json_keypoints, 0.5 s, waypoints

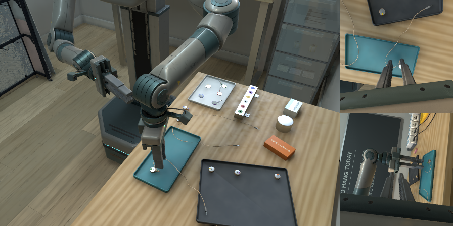R 589 393 174, 34 94 0, 0 0 -100, 16. L 668 549 44, -2 5 -100, 95 32 0, 24. Camera 1120 831 721, -65 -36 -67, -48 88 0
{"right": {"points": [548.7, 280.5, 173.7, 589.3, 393.4, 191.6, 589.1, 393.5, 155.9]}, "left": {"points": [669.5, 542.3, 163.8, 688.4, 555.6, 44.1, 647.0, 541.7, 44.0]}}

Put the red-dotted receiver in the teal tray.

{"right": {"points": [548.0, 280.6, 173.7, 588.6, 393.5, 191.6, 588.4, 393.6, 155.8]}, "left": {"points": [469.1, 500.6, 165.8, 491.1, 498.8, 45.8, 447.6, 503.8, 45.7]}}
